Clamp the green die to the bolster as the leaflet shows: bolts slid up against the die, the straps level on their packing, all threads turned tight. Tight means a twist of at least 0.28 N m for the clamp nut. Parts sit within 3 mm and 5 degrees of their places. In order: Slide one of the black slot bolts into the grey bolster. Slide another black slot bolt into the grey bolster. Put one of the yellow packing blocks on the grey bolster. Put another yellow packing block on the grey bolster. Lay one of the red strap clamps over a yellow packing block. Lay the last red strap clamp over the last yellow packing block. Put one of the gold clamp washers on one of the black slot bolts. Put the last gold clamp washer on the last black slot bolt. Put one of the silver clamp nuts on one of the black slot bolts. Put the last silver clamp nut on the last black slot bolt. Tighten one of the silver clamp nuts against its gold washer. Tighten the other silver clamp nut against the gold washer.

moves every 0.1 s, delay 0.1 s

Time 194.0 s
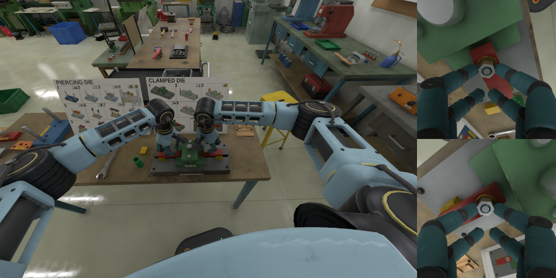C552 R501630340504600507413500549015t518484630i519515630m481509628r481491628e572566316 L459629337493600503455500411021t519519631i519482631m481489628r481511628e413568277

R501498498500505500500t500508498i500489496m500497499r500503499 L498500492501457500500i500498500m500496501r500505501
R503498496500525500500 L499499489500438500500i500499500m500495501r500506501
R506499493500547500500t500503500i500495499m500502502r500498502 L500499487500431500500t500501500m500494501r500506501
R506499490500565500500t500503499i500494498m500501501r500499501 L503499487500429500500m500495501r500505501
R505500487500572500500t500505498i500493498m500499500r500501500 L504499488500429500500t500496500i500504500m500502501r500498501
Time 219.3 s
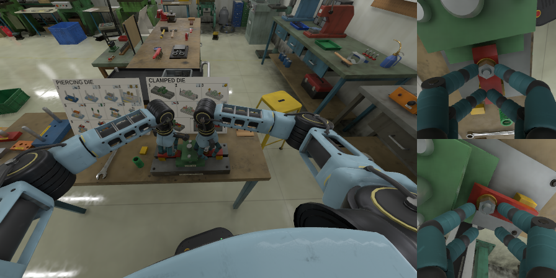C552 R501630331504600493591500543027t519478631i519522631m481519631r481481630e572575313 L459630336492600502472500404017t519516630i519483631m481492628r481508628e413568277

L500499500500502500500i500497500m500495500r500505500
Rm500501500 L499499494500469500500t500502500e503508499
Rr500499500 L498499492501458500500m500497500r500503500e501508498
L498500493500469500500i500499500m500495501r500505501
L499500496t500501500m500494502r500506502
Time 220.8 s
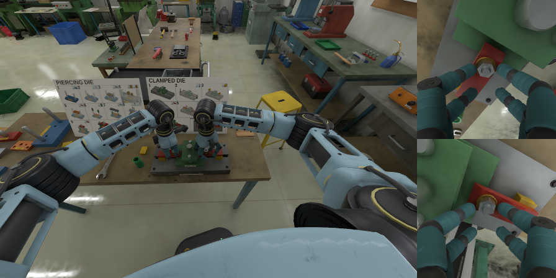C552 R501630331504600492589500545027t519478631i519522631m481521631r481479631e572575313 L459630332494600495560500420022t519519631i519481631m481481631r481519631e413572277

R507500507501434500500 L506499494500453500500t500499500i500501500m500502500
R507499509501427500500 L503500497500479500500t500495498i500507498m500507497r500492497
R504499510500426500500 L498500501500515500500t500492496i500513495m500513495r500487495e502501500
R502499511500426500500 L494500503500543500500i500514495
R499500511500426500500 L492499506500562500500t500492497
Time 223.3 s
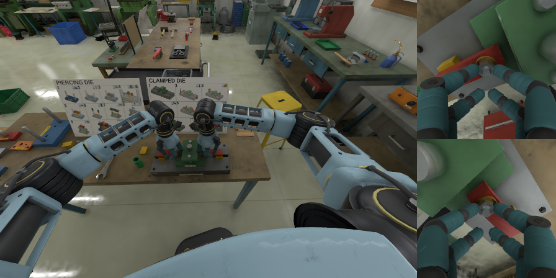C552 R502630332506600494572500570016t518483631i519516631m481510629r481488629e572574313 L461630331496600493586500448015t518515630i519484630m481493628r481507628e413574276

R496500496500527500500t500495500i500504500m500504500r500496500 L493499508500569500500i500516494m500507497r500493497
L495499509500571500500t500491498i500515495m500506498r500494498
Rt500499500 L497499510501571500500t500493498i500511496m500504498r500496498e500493503
Ri500502500m500505501r500496501 L499499510501571500500t500498499i500504499m500502499r500498499e500495502
Rt500500499m500506502r500495502 L501499510500567500500t500501500i500499500m500499500r500501500
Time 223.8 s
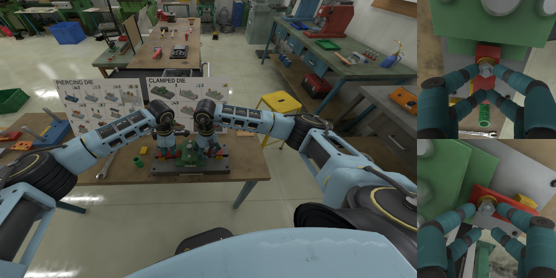C552 R501630331503600493591500542025t518479631i519520631m481514629r481485629e572576313 L458630335492600500503500400015t518515630i519484630m481494627r481506628e413570277

R500499499t500499500m500506502r500495502 L501499507500548500500t500503500i500497500m500497500r500503500
Rm500505501r500496501 L501499502500521500500t500504500i500496500m500496500r500504500
L499500496500485500500
Rr500498500 L498500492500456500500i500500499
L499500489500438500500i500499500m500493502r500507502
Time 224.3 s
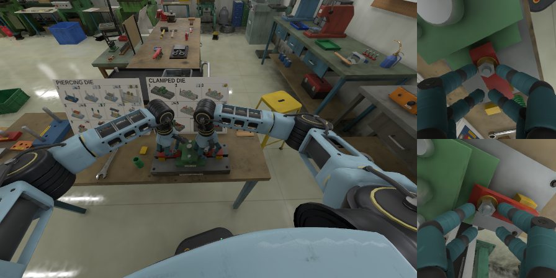C552 R501630331503600493591500542027t518478631i519522631m481521631r481479631e572576313 L459630337492600503464500407023t518519630i519480631m481490628r481510628e413568277

L501499488500431500500t500501501m500492503r500509503
R501499499500499500500 L503499487500430500500i500498501m500491503r500509503
R501499499500495500500 L505499488500429500500t500497501i500503501m500499502r500501502
R503499501500475500500 L506500489500429501500t500495500e504513497
R506500504500453500500 L507499491500432501500i500504500
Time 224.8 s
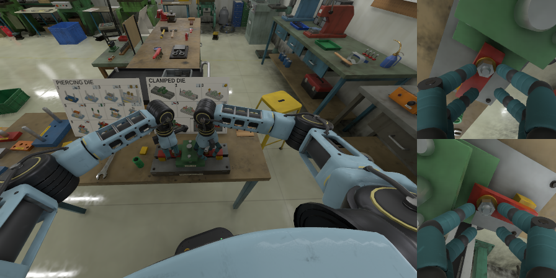C552 R501630331504600493589500545027t518478631i519522631m481521631r481479631e572576313 L459630332494600495560500420022t518519631i519481631m481482631r481518631e413571277

R507500507500436500500 L506500494500452500500t500496499i500505499m500505499r500495499
R507499509500429500500 L503500497500479500500t500494497i500511496m500510496r500490496
R504499510500426500500 L498500500500516500500t500492497i500513495m500512495r500488495
R502499510500425500500 L494499503500544500500t500494498i500511496m500508497r500492497
R499499510501426500500 L492499506500562500500i500511496
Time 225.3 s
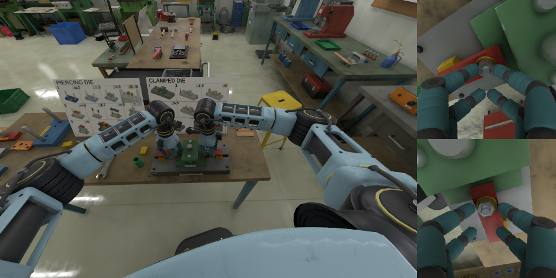C552 R503630335508600499516500599027t518478631i519522631m481521631r481478631e572572314 L461630331496600493586500448015t518515630i519484631m481493627r481507628e414574276

R497499510501426500500t500505500i500494500m500496500r500504500 L493499508500569500500i500510497m500501500r500499500
R495499509500426500500 L495499509500571500500i500508497m500500501r500500501
R493499508500430500500t500505500m500496500r500504500 L497499510500571500500t500497499i500506498m500499500
R495500505500450500500t500501500i500497499m500499500r500502500 L499499510500571500500t500499500i500502500m500500499r500500499
R497499502500473500500t500505498i500491497m500492498r500508498 L501499510500567500500t500501500i500499500m500500499r500501499
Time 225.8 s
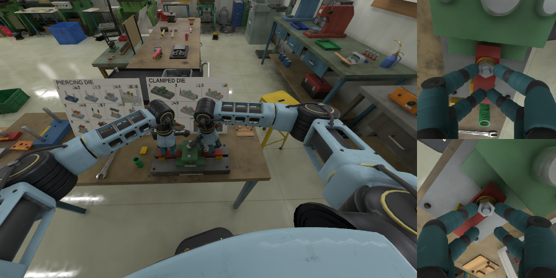C552 R502630340505600506421500562019t518482631i519517632m481518631r481482631e572568315 L458630335492600500502500400015t519515630i519484631m481492628r481507629e413570277

Rt500511496i500484494m500486495r500514495 L502499507500547500500t500503500i500497500m500497500r500503500
Rt500512495i500483493m500485494r500515494 L501500502500521500500t500505500i500495500m500495501r500505501
Rt500506498i500490496m500496498r500504498 L499499496500485500500e501507498
R500499498500505500500t500503499i500494498m500504502r500495502 L498499491501457500500i500499500r500503500e501509498
R502499495500525500500t500502499i500495498m500506502r500494502 L498499488501439500500i500499500m500494501r500506501
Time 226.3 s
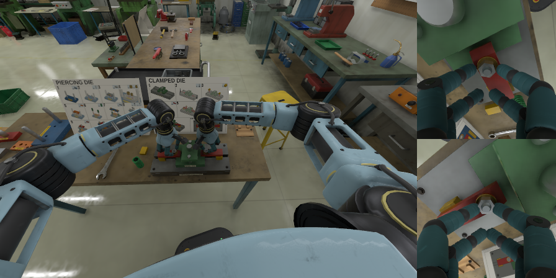C553 R501630340504600507413500550014t518484630i519515631m481507627r481493627e572567315 L459630337492600503464500407025t519520631i519479631m481488628r481512629e413568277

R505499493500548500500i500496499 L500500487500432500500m500493502r500507502
R506499490500565500500i500495498 L502500488500430500500m500493502r500507502
R505499488500572500500t500506498i500492497m500498499r500502499 L504500488500429500500t500496500i500505500m500500502r500500502
R502500487500574500500t501509497i500488495m500493497r500507497 L506500490500429500500
R501500487500574500500t500510497i500486495m500491497r500509497 L507499491500433500500t500496501i500505500
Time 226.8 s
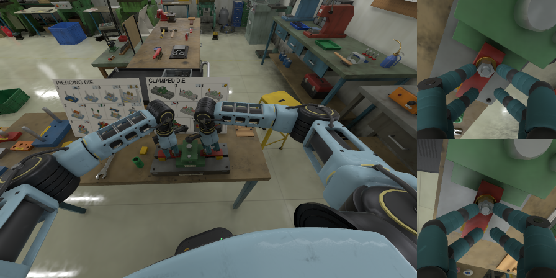C552 R503630337508600502471500596015t518484630i519515631m481511629r481489629e572569315 L459630332493600495559500419022t519519631i519481631m481482631r481518631e413572277

R498500487500574500500t500510496i500484493m500491496r500509496 L506500494500453500500t500498500i500503499m500503499r500497499
R496499488500575499500t500511496i500483493 L503499496500479500500t500496498i500508497m500508497r500492497
R493500489500575499500t501506498i500490496m500501500r500499500 L498500500500515500500t500495498i500509497m500508497r500491497
R492499491500571499500i500489496 L494500503500543500500t500493498i500511497m500509497r500490497e500496501
R493499494500550500500m500499500r500501500 L492499506500562500500t500493498i500512496m500507497r500492497e500494502
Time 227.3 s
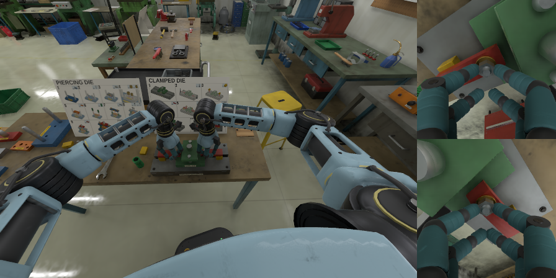C552 R502630332506600494572500570014t518485630i519515631m481507627r481493627e572573314 L461630331496600493585500448015t519516630i519484630m481490629r481509629e414574276

Rt500507498i500487495m500497499r500503499 L493499507500565500500t500492498i500513496m500506498
R498500498500509500500t500508497i500486494m500496498r500504498 L495499506500547500500t500494498i500510497m500502500r500498499
Rm500497499r500503499 L498500503500525500500t500496499i500507498m500499501r500501501
Rm500498499r500502499 L499500500t500497499i500505498m500497501r500503501
Rt500506498i500488495m500499500r500501500 Lt500498499i500504498m500497501r500504501
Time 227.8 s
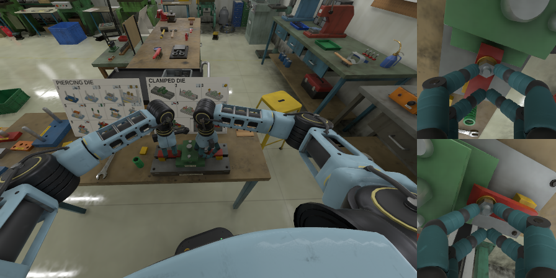C552 R501630331504600493591500542014t518485630i519515631m481507627r481493627e572575313 L459630333492600497533500406015t519515631i519484631m481492629r481507629e413571277

Lt500499500i500503499m500496501r500504501
hold
L499499500500513500500
L499499504500535500500i500505498m500500501
L499500508501555500500t500498499
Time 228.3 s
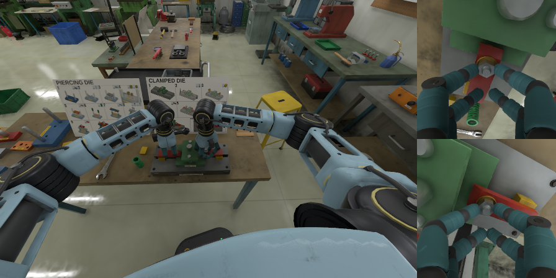C552 R501630331504600493591500542014t518485630i519515631m481507627r481493627e572575313 L458630334492600498525500403016t519516631i519484631m481488630r481511630e413571277

L501500510501566500500i500504499
L501499508500557500500t500499500i500502500
L501499504500535500500t500500501i500499500m500500499
L500500499500503500500t500502500i500498500m500497499r500502500
L498500494500470500500t500504500i500495500m500495500r500505500
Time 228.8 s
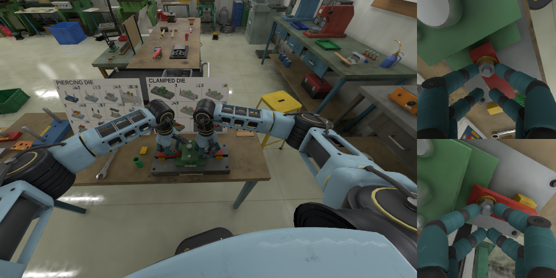C552 R501630331504600493591500542014t518485630i519515631m481507627r481493627e572575313 L459630337493600504454500411018t519517632i519483631m481489630r481511630e413568278

L498500490500446500500t500505499i500495500m500494500r500505500
L499499488500433500500t500503500i500497500m500495500r500505500
Rt500503499i499494498m500499500r500501500 L501499487500430500500m500495501r500505501e503512498
R500499498500499500500t500501500i500501500m500501500r500500499 L503499488500429500500m500496501r500505501
R502499500500487500500t500498500i500502500m500502500r500498500 L506500489500429500500t500495500i500505500m500502501r500498501
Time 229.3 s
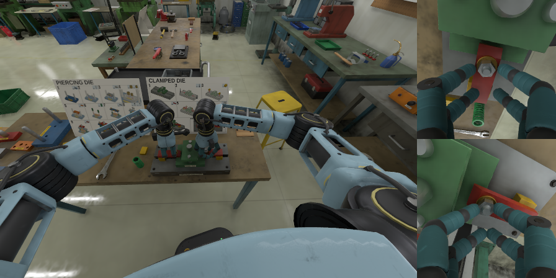C552 R501630331504600493591500542015t518485630i519516631m481507628r481493628e572575313 L458630333492600497532500405027t519522631i519479631m481482630r481518630e413570277

R505500502500466500500t500496500i500504500m500504500r500496500 L508499490500429500500r500497501
R507500505500447500500t500496500m500504500r500496501 L508500492500441500500t500495500i500505500
R506499507500436500500m500506501r500494501 L505499495500463501500t500493498i500510497m500509497r500491497
R504499509500432500500i500502500m500508502r500492502 Lt500488496i500518493m500517493r500483493
R503499510500431500500t501499501m500508503r500492503 Lt500491496i500516493m500514494r500486494
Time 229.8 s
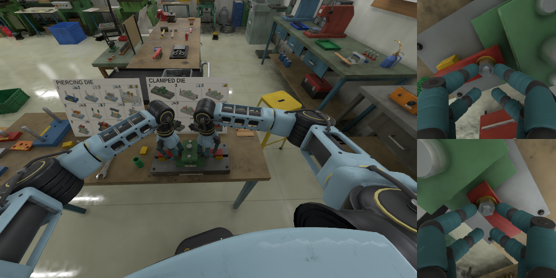C552 R503630333507600496551500586023t518480630i519520631m481513628r481488628e572573314 L461630330496600492592500460016t519515631i519484631m481487630r481513630e414574276

R501499508500443501500t501503501i500496500m500501503r500499503 Lt500492497i500514495m500507498r500493498
R501499504500465500500m500499502r500501502 Lt500495498i500510496m500500501r500500501
Rt500505500m500497501r500503501 Lt500496499i500508498m500498501r500502501
R500500499500496500500t500505500i500496500m500495500r500505500 Lt500497499i500506498m500497501r500503501
Rt500503500i500496500m500495500r500505500 Lt500498499i500505498m500496501r500504501
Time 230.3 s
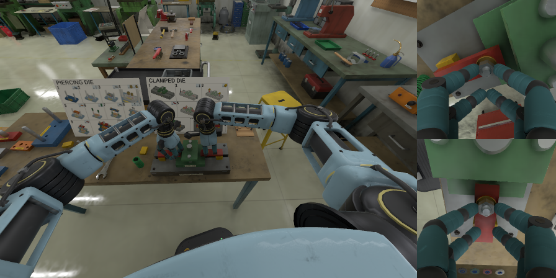C552 R503630336509600501492500600017t519483631i519517631m481515631r481485631e572570315 L461630330496600492592500461015t519515631i519484631m481492628r481508629e414574276

Rt500500499i500501500m500495500r500505500 Lt500498500i500504499m500496502r500504502
Rt500500499i500501500m500495500r500505500 Lt500498500r500504501
Rm500495500r500505500 Lt500497499i500506498m500500501r500501500
Rm500495500r500505500 Li500505498
R500499499i500499500m500499500r500501500 Lt500498499i500504499m500499500r500501500
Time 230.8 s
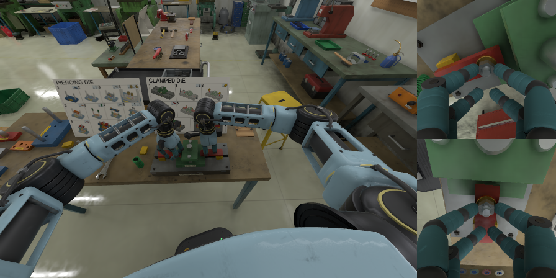C552 R503630336508600500491500600018t519483631i519517631m481508631r481492631e572570315 L461630330496600492592500461016t519516631i519483631m481489630r481512630e414574276

Rt500511496i500483493m500485492r500515492
Rt500521490i500468483m500471480r500529480
Rt500527485i500460473m500464470r500536470 Li500505498m500501499r500499500
Ri500462474m500465471 Lt500496499i500507498m500502499r500498499
Ri500462474 Li500508498m500503499r500497499
Lm500503499r500497499
hold
Li500506498m500499500r500500501
Lt500498499i500505498m500498501r500502501
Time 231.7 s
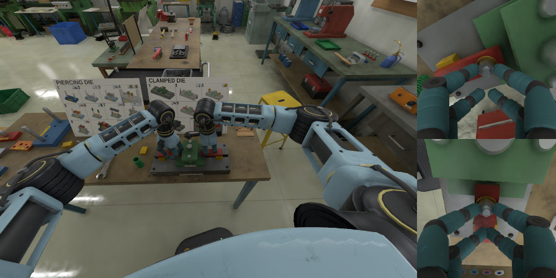C552 R503630336508600501491500600012t519486630i519514630m481505630r481495630e572570315 L461630330496600492592500461016t519516631i519484631m481490629r481510629e414574276

Li500504498m500497501r500503501
R500499499500505500500 Lt500499500i500503499m500497501r500503501
R500499497500514500500
R500499496500523500500 Lt500497499i500506498m500501499r500499499
R500499495500528500500 Lt500496499r500498499
R499499495500530500500
R499499495500530500500e499507498
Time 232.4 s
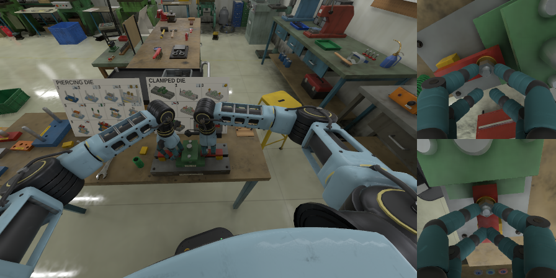C552 R503630335508600499512500599012t518486630i519514630m481505630r481495630e572571314 L461630330496600492592500461016t519516631i519484631m481489629r481511629e414574276

R499499495500530500500e498508498 Li500507498m500501500r500499500
R498499495500530500500
R498499495500530500500 Li500506498
R498499495500530500500 Li500505499m500499501r500501501
R498499496500525500500 Lt500498500i500504499m500498501r500502501
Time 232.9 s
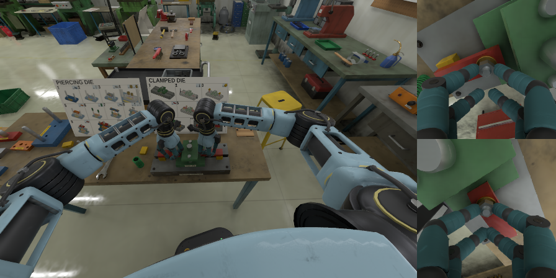C552 R503630333507600496553500585012t518486630i519514630m481505630r481495630e572573314 L461630330496600492592500461016t519516631i519484631m481490629r481510629e414574276

Lr500503501
Lt500499500i500503499m500498501
R500499499500502500500 Lm500498501
Lr500502500
Li500502499
Lm500499500
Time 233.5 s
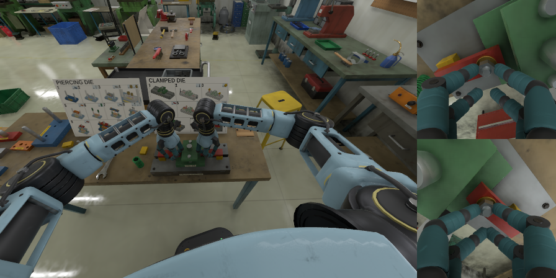C552 R502630333506600494570500571012t518486630i519514630m481505630r481495630e572574313 L461630330496600492592500461017t519516631i519483631m481487631r481514630e414574276

hold
Lm500499500
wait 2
R499499498500511500500 L498500500500522500500
R498499497500521500500 L495500502500544500500
R497499496500529500500 L493500505500562500500i500503499
R497499497500529500500i499462474 L493499507500566500500m500501500r500499500
R498499497500521500500i499462474 L495499508500567500500
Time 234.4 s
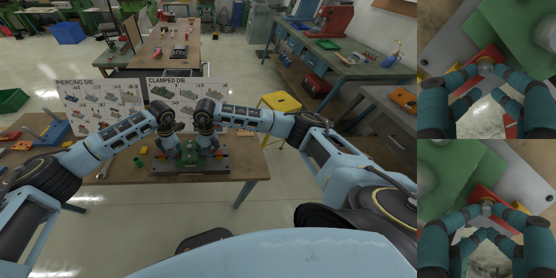C552 R501630332505600493582500558012t518486630i519514630m481505630r481495630e572575313 L460630331494600494570500429017t519516631i519483631m481486631r481514630e413572277

R499499498500512500500i499462474 L497499509500567500500i500504499
Ri499462474 L499500510500568500500e501495502
Ri498462474 L501499510500564500500i500503499
Ri498462474 L502499506500546500500m500499500r500501500
Ri498462474
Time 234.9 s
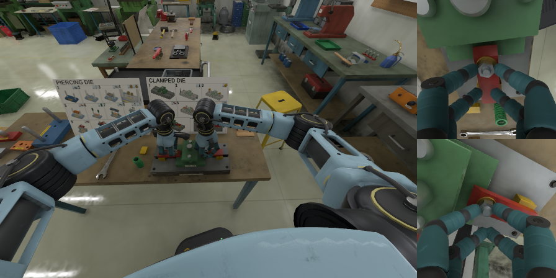C552 R501630332504600492591499542012t517486630i519514630m481505630r481495630e572575313 L459630336492600502480500402018t519517632i519483631m481487631r481513630e413569277

Ri498462474 L500500500500508500500
Ri498462474
Ri498462474 Lt499497499i500504499m500501500r500499500
Ri498462474 Lm500502500r500498500
R500499499500504500500i498462474 Lt500498500i500502500m500501500r500499500
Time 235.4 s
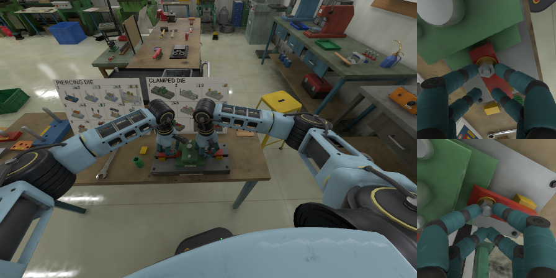C552 R501630332504600492591500542012t517486630i519514630m481505630r481495630e572575313 L459630337492600503459500409018t519517632i519483631m481486631r481514630e413568277

R499499498500510500500i498462474 Lt501500500i500499500m500499500r500501500
R498499498500516500500t502526486i498462474 L500499497500489500500t501503500i500498500m500496500r500504500
R498499498500520501500i498462474 L499500494500472500500t500505500i500496500m500494500r500506500
R498499498500518501500i497462473 L499500493500466500500t500505500i500495500m500494500
Ri497462473 L499500495501475500500i500498500m500495500r500504500
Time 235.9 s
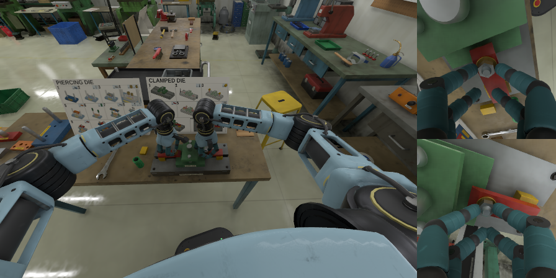C552 R500630331503600492596499529012t518486630i519514630m481505630r481495630e571576313 L459630336492600502470500405022t519519632i519481631m481484631r481516630e413569277

Ri497462474 L500499497500488500500i500499500r500503501
Ri497462474
R500499499i497462473 Lt499499500
Ri497462473 Lt499499499r500501500
Rt501520490i498469482m500472480r500528480 L500499499501498500500
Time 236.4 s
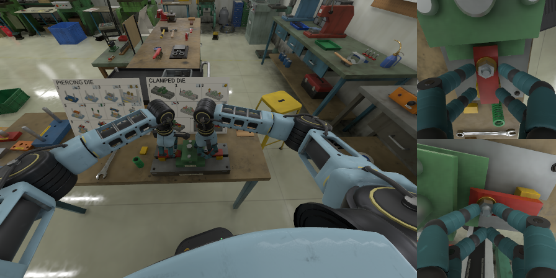C552 R500630331502600492598500520012t518486630i519514630m481505630r481495630e572576312 L459630335492600500492500400028t519522632i519478631m481479631r481521631e413569277

Rt500507498i499489496m500490495r500510495 L500499496501484500500
R500499499500500500500t500499500i500501500m500501500r500499500 L499500494501468500500m500499500
Rt500497500i500503500m500503500r500497500 L500500492500455500500
R500500499500501500500t500495500i500505500m500505500r500495500 L501500491500451500500t500496500i500505500m500504500r500495500
Rt501492500i500507500m500512500r500487500 L504499491500450500500
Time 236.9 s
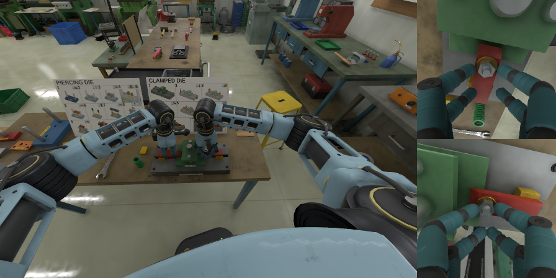C552 R500630331502600492598500520019t518483630i519517631m481508630r481493630e572576312 L458630334492600498528500404027t518521631i519479631m481479631r481521631e413570277

R500500499501500500500m500512501r500487501 L504500492500453500500t500496500i500505500
R500499499501500500500t501498501i500502500m500510501 L503499494500467500500t501500500i500502499m500501500r500499500
L501500497500487500500t500496499i500509497m500507498r500493498
L498500501500519500500t500491497i500516494m500514495r500486494
Ri500499500 L496500505500546500500t500491496i500516493m500514494r500485493e501496502
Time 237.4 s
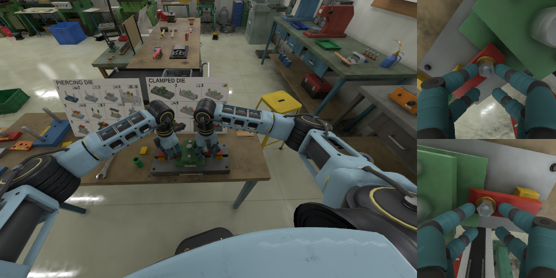C552 R500630331501600492598500519028t519478631i519522631m481520631r481480631e572576312 L460630332494600494570500428017t519517630i519484631m481485630r481514630e413572276

Rm500501500r500499500 L496499508500565500500r500490496e500494502
Rt500498500 L497499510500572500500t500490497i500517494m500506498r500493498
L499499511500574500500t500489497i500518493m500507498r500493498
L501499510500571500500t500488496i500519492m500508497r500492496
Rt500497501 L502499507500551500500t500489496i500517493m500507497r500494497
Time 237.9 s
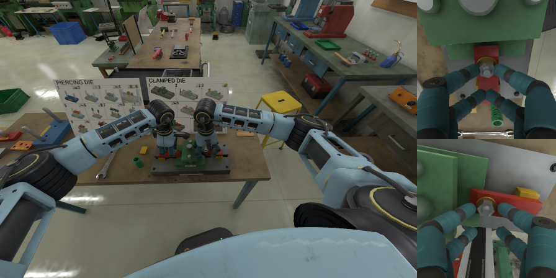C552 R500630331501600492598500519027t519479631i519522631m481521631r481479631e572576312 L458630336492600501484500401015t519516630i519485631m481493627r481505627e413569277

Lt499491497i500514495m500504499r500497499
L500499500500509500500t499493498i500512496m500501500r500499500
Lt499494498i500510496m500500499r500501500
Lt499494498i500509497m500499500r500501500
Lt499495499i500507498m500498501r500503501
Rt500497500 Lt500497500i500504499m500499501r500501501
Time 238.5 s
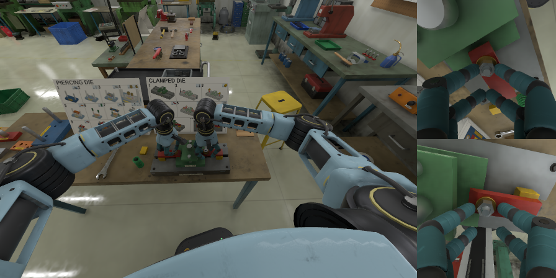C552 R500630331501600492598500519027t519478631i519522631m481521631r481479631e572576312 L459630337493600504452500412017t519517631i519484631m481491628r481508628e412568278

L500500499t501500500i500501500m500501500r500499500
L500500497500489500500t500502500i500498500m500499500r500501500
L499500494500470500500t500504500i500496500m500497500r500503500
Rt500497501 L498500491500453500500t500504500i500496500m500495500r500504500
L498500490500443500500t500502500
L500500489500440500500m500493501r500508501
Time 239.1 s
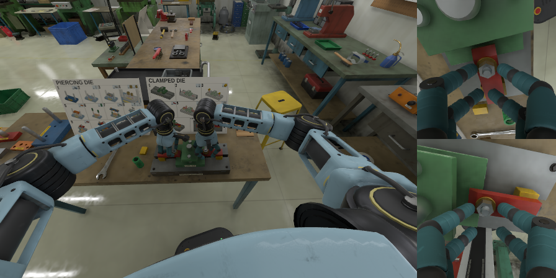C552 R500630331501600492598500519028t519478631i519522631m481521631r481479631e572576312 L458630336492600501485500401025t519521631i519480631m481488629r481510628e412568277

L502499490500439500500i500499500m500493502r500509502e504511498
L504499490500439500500m500493502r500508502
L505500491500439500500r500506502
L504500493500450500500t499494500i500506500m500503501r500498501
L502500496500469500500m500503501
